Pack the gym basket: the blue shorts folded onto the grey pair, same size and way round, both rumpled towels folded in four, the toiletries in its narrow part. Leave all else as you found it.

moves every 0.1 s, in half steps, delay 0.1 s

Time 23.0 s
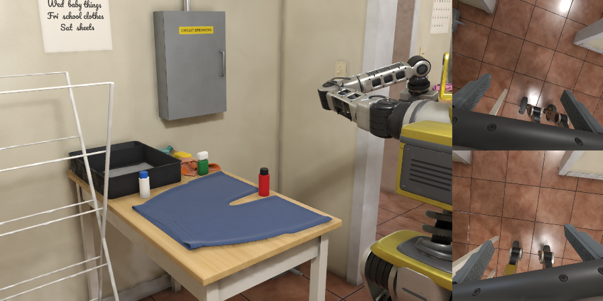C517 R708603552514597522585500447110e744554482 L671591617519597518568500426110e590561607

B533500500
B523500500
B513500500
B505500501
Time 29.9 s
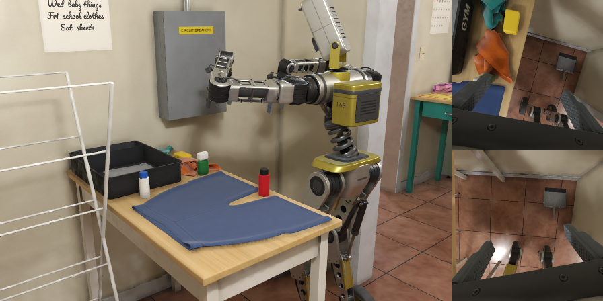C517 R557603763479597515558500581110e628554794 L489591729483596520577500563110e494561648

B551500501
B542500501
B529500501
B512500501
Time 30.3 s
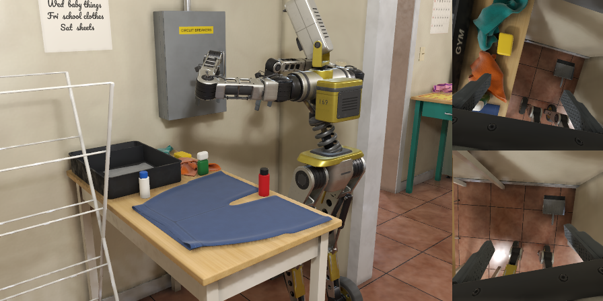C517 R544604780479597515558500581110e616554812 L477591747484597520577500563110e482561666

B502500504
B499500511
B501500521
B504500530
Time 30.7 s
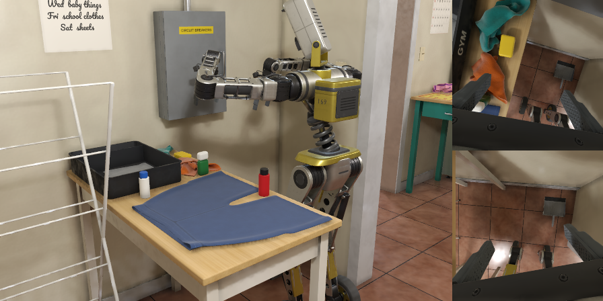C517 R542603780479597515556500583110e612554815 L476591744483597520576500565110e480561666

R498500500 L498500498 B506500538
B507500546
B508501553
B508501559
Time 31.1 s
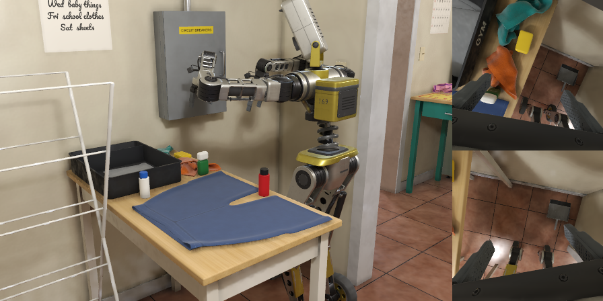C517 R533603774477597512547500588110e598554817 L471591732481597518568500573110e484561654

R498500498 B509501565
L500500498 B510500570
B510500574
B510501578
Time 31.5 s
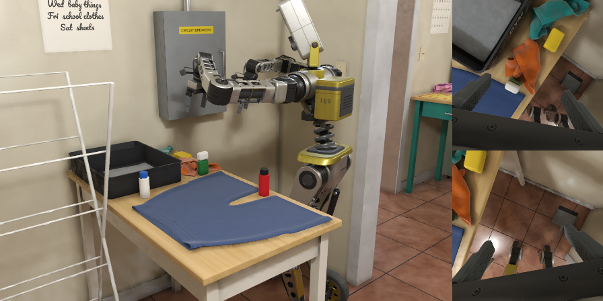C517 R517603760475597507526500596110e574554816 L465591705478597513551500586110e494561634

B511501580
B511501581
B511501581
B511501580
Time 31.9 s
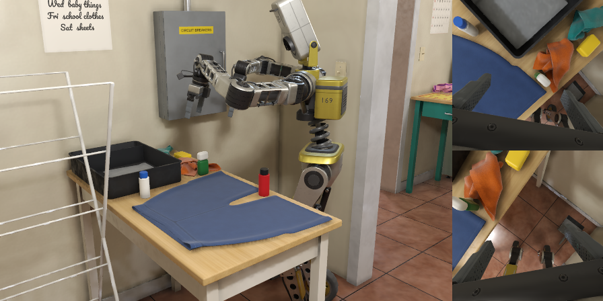C517 R503603740474597501502500600110e545554809 L467591674475597507528500596110e512561613

B510501578
B510500575
B509500571
B509501566
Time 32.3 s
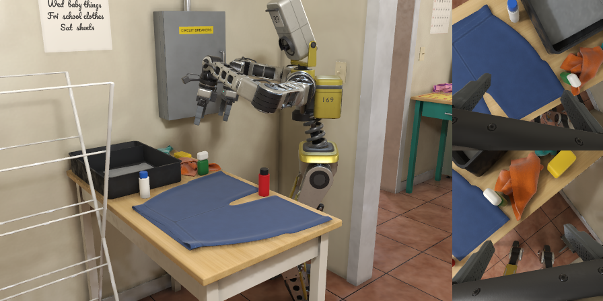C517 R496603721475597495481500598110e519554795 L474591649474597502507500600110e534561597

B508501561
B508500555
R500500502 L500500502 B507500548
B505500540
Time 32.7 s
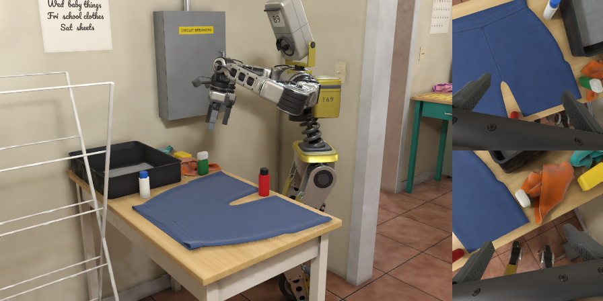C517 R492603701476597490461500592110e502554780 L486591626474597497487500599110e553561588

B504500531
B503500523
R500500502 B502500514
L498500502 B501500506
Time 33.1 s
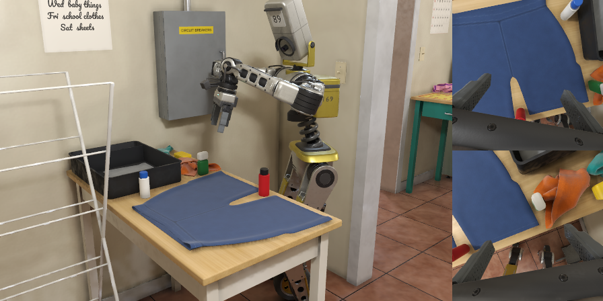C517 R492603693477597488453500588110e493554771 L492591617475597494478500598110e564561585

hold
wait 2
L500500500
hold
hold
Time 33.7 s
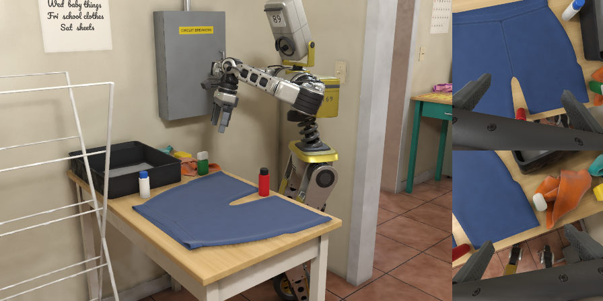C517 R492603692477597488453500588110e493554770 L492591617475597494477500597110e565561585

R500504500 L500504500
R500516500e500516500 L500516500e500516500
R500532500e500532500 L500532500e500534500
R500544500e500544500 L500544500e500542500
R500552500e500548500 L500552500e502544498
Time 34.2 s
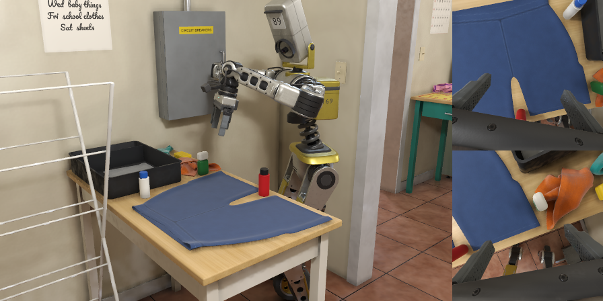C517 R492607692477597488453500588110e493558770 L492595617475597494477500597110e565564585

R500550500e500546500 L500550500e502546500
R500546500e500544500 L500546500e500546500
R500542500e500544500 L500542500e500544500
R500542500e500544500 L500542500e500542500
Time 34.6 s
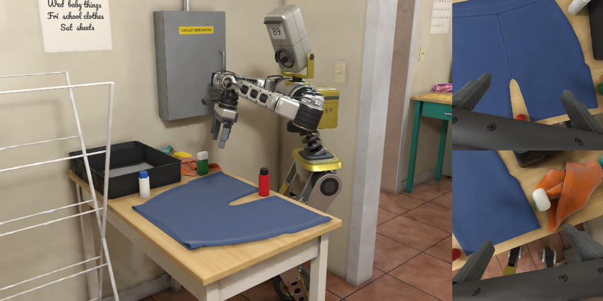C517 R492618692477597488453500588110e492568770 L492606617475597494477500597110e565574585

R500536500e500540500 L500536500e498540500
R500524500e500530500 L500522500e496534501
L500508500
hold
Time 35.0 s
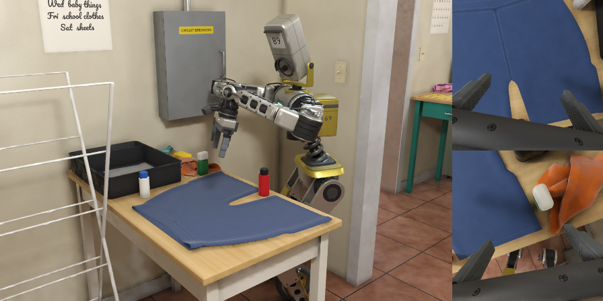C517 R492626692477597488453500588110e492577770 L492613617475597494477500597110e565583585

hold
hold
hold
R470514510497490506460
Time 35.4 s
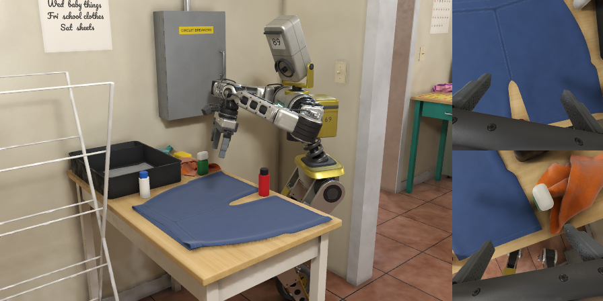C517 R492626692477597488453500588110e493577770 L492613617475597494477500597110e565583585

R438528519492482511460
R425532525490478513460
R430532522492480513489
R452540507495488509500
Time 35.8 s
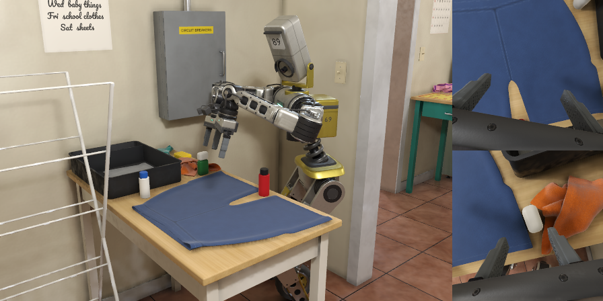C517 R479631696472594479442501581060e493581778 L492613617475597494477500597110e565583585

R473552494
R480554487
R484554485
R484554485e498524486
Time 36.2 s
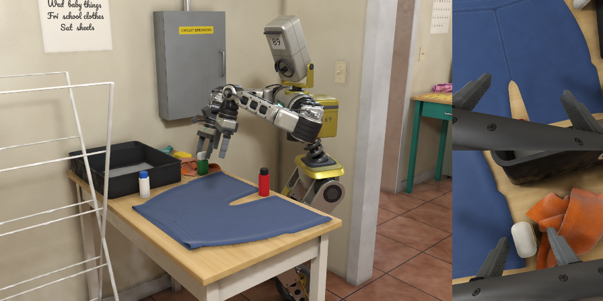C517 R473642695471593477439500579060e493588780 L492613617475597494477500597110e565583585

R484550487e498516486
R489530492e499514492
R498510498e500508498
hold
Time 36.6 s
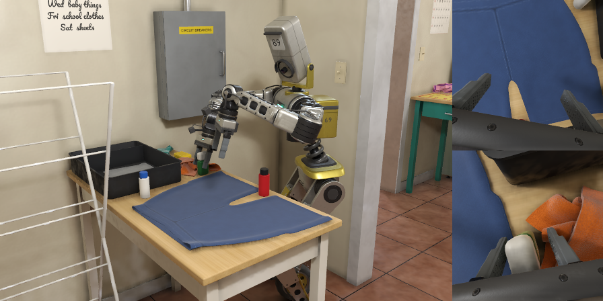C517 R470651693471593477439500579060e492593777 L492613617475597494477500597110e564584585

hold
hold
R500500500500500500496
hold
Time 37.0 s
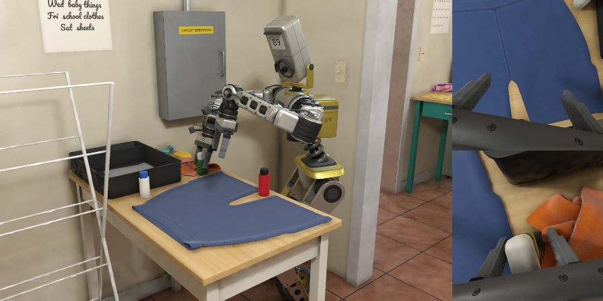C517 R470651693470593477439500579060e492593777 L492613617475597494477500597110e564584585

R500500500500500500496
R500500500500500500496
R500500500500500500496
R500500500500500500496
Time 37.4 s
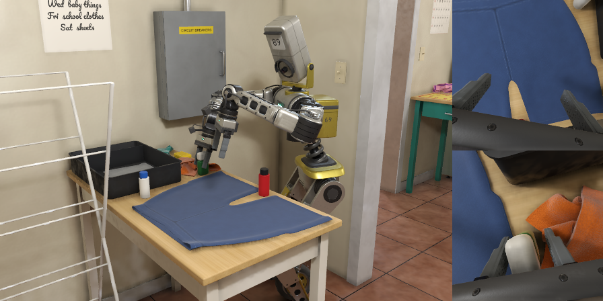C517 R470651693470593477439500579051e492593777 L492613617475597494477500597110e564584585

R500500500500500500496
R500500500500500500496
R500500500500500500496
R500500500500500500496
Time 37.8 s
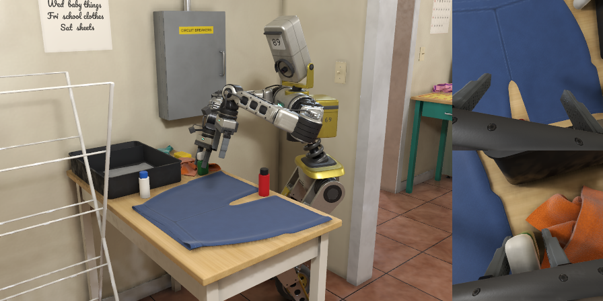C517 R470651693470593477439500579043e492593777 L492613617475597494477500597110e564584585

R500500500500500500496
R500500500500500500496
R500500500500500500496
R500500500500500500496
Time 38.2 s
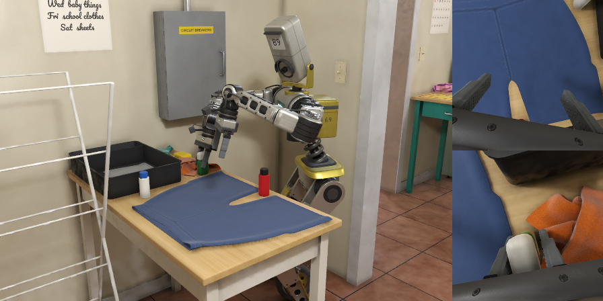C517 R470651693470593477439500579035e492593777 L492613617475597494477500597110e564584585

R500500500500500500496
R500500500500500500496
R500500500500500500496
R500500500500500500496
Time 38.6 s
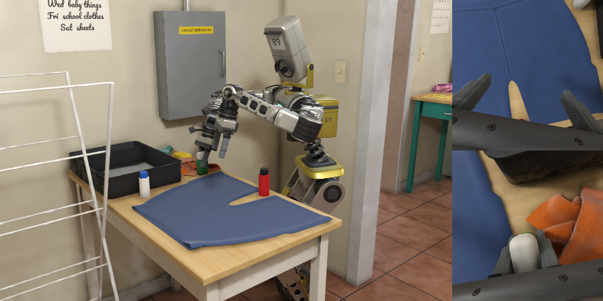C517 R470651693470593477439500579028e492593777 L492613617475597494477500597110e564584585

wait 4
R500466500
R500432500
R500418500
R500420500
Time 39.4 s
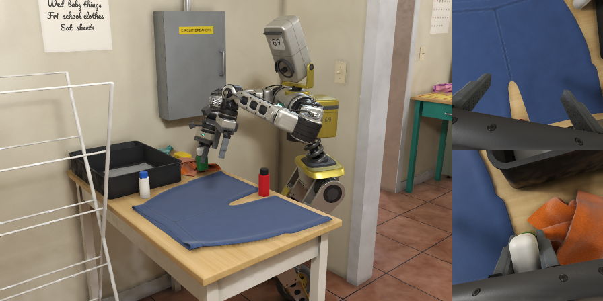C517 R470643693470593477439500579028e492589777 L492613617475597494477500597110e564584585

R500420500e502452498
R500418500
R500420500
R500426498
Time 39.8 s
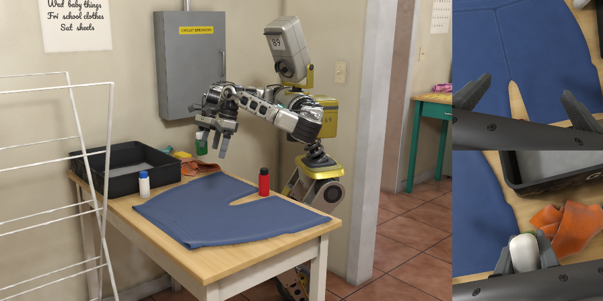C517 R470626693470593477439500579028e493580777 L492613617475597494477500597110e564584585

R500454498
hold
hold
hold
